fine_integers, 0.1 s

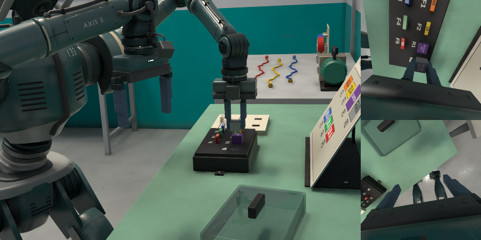R 417 2 243, 0 0 -100, 0 -100 0, 110. L 365 387 116, -1 1 -100, 90 44 0, 27. Base. Camera 1082 -652 486, -64 72 -27, 76 65 -6
41660,247,24321,31410,-1,8,11000,36453,38707,11623,-16576,-26579,-51,2657,0,0,0

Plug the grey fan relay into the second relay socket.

41666,256,24335,31416,1,-4,11000,37295,36944,9790,-16584,-26651,-6,0,-9,10,1
